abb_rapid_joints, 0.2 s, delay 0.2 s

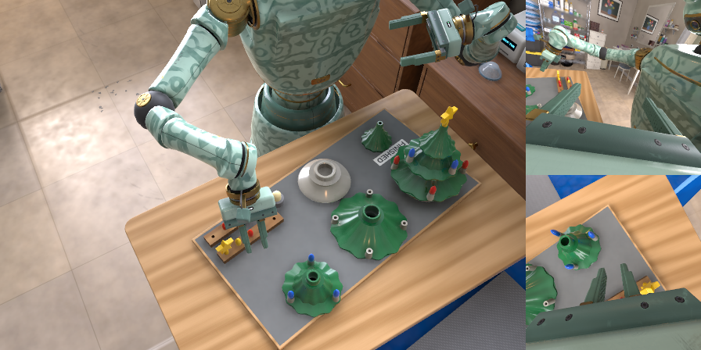R joints 77 57 -52 94 -150 99 3, 641 -380 118, 45 -3 -89, -7 -100 0, 26. L joints 53 29 -11 124 -89 98 -58, 383 82 308, -29 -94 -16, -96 29 3, 110. Torso joints 195. Base. Camera 1138 -502 1115, -54 17 -82, 36 93 -5
T_ROB_R: MoveAbsJ [77.4,56.7,-51.9,93.9,-149.6,99.1,2.9], vmax, fine, tool0;
T_ROB_R: g_MoveTo 25.9;
T_ROB_L: MoveAbsJ [53.1,29.2,-11.1,124.3,-88.6,97.8,-57.8], vmax, fine, tool0;
T_ROB_L: g_MoveTo 110.0;
Set_torso [194.6];
Set_base [0.0,0.0,0.0];

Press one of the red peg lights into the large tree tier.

T_ROB_R: MoveAbsJ [69.9,67.8,-50.2,111.0,-154.9,104.2,24.5], vmax, fine, tool0;
T_ROB_L: MoveAbsJ [53.2,29.2,-11.1,124.3,-88.6,97.7,-57.7], vmax, fine, tool0;
